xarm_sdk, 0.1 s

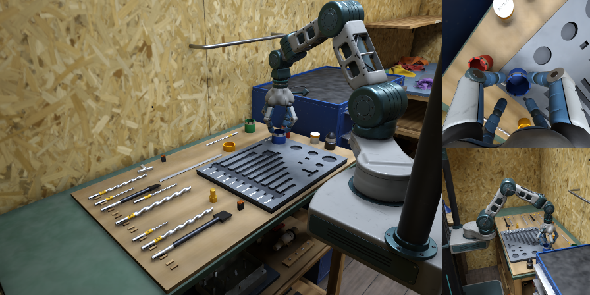R 556 -230 98, 0 -1 -100, 0 100 -1, 64, tips 0 -41 157, 42 0 157, 0 41 157, -42 0 157. Base. Camera -178 757 567, 67 -62 -42, -69 -73 -3
arm.set_servo_cartesian([555.9, -230.5, 97.8, -179.6, 0.2, 179.8])
arm.set_gripper_position(338)
arm.move_thumb(0.0, -41.4, 157.1)
arm.move_index(41.5, 0.0, 157.1)
arm.move_middle(0.0, 41.5, 157.1)
arm.move_ring(-41.6, 0.0, 157.5)
base.move(0.0, 0.0, 0.0)

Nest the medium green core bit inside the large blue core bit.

arm.set_servo_cartesian([592.5, -239.2, 113.7, -179.5, 0.9, 179.8])
arm.move_thumb(0.0, -41.1, 157.1)
arm.move_index(42.0, 0.0, 157.0)
arm.move_middle(0.0, 42.0, 157.0)
arm.move_ring(-41.7, 0.0, 157.4)
base.move(0.1, 0.0, 0.0)
